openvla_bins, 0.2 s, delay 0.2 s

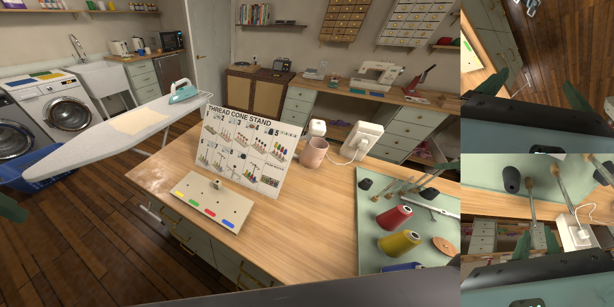R 777 47 557, 0 17 99, -100 0 0, 28. L -415 126 240, 0 74 67, -86 35 -38, 110. Base. Camera 565, 0 -74 -67

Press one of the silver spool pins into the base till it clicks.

128 136 135 128 128 128 1 128 128 128 128 128 128 255 128 128 128
